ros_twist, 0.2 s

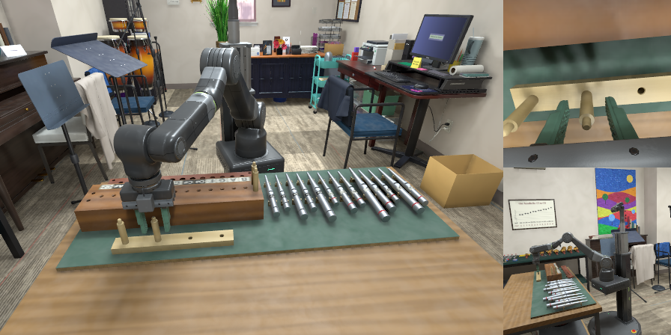R 612 -436 74, 1 0 -100, 23 97 0, 44. Base. Camera 1206 -390 541, -83 28 -48, 33 95 0

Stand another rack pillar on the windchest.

twist: {linear: {x: 0.000, y: -0.003, z: -0.002}, angular: {x: 0.00, y: 0.00, z: 0.00}}
gripper: {position: 0.007}
cmd_vel: {linear: {x: 0.000, y: 0.000}, angular: {z: 0.00}}
